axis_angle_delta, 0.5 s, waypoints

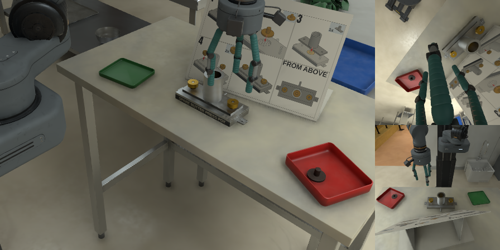R 539 -194 174, -1 0 -100, 7 100 0, 90. Base. Camera -226 -688 722, 61 50 -61, 66 -75 4

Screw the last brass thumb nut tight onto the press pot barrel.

done
